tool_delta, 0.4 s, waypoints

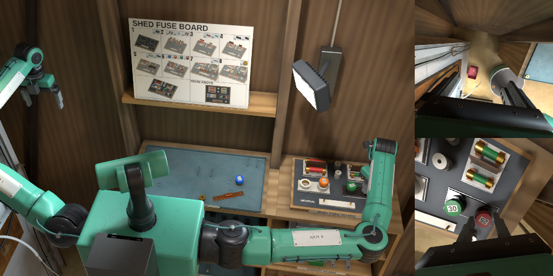R 585 1327 1101, 1 100 1, 91 -1 41, 42. L -606 1045 1276, 0 100 0, 99 0 -15, 110. Base. Camera 1387, -1 69 72, 100 2 0

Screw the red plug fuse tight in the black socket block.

R501500500500500401500 L500500500500500500500 B500500500
